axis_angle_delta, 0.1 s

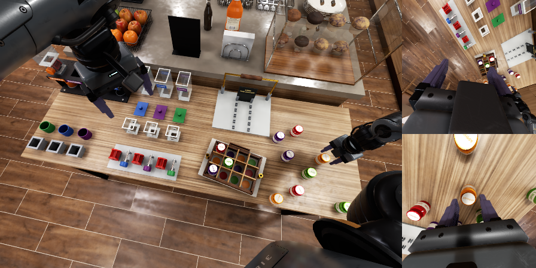R 59 -620 840, 0 0 -100, -97 24 0, 49. L 508 -49 1244, 0 0 -100, 0 -100 0, 94. Base. Camera 207 -36 1605, 32 -24 -91, -60 -80 0

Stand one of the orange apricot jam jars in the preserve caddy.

right position: 0.1 -0.1 -0.4
left position: 0.0 0.0 0.0
base: 0.0 0.0 0.0
